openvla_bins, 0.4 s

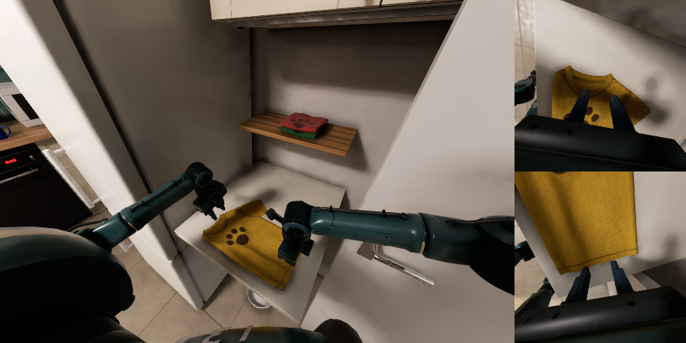R 109 249 528, 9 70 71, 54 -63 56, 38. L -149 154 662, 10 70 71, 52 -65 56, 37. Base. Head 22 36. Camera 1445, 0 -81 -59

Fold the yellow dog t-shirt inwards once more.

145 120 151 109 121 137 87 145 120 153 107 121 138 93 128 128 128 128 128
